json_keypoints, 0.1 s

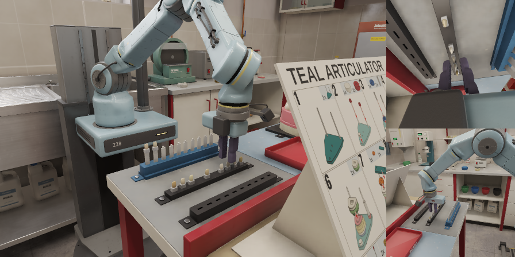R 641 35 48, 0 0 -100, -100 0 0, 17. Base. Camera 997 -347 283, -75 58 -32, 61 79 1
{"arm": {"points": [641.9, 35.8, 167.9, 660.1, 35.3, 47.9, 622.6, 35.5, 48.0]}, "base": [0.0, 0.0, 0.000]}

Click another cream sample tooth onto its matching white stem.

{"arm": {"points": [641.9, 35.8, 158.9, 660.1, 35.3, 38.8, 622.6, 35.5, 39.0]}}
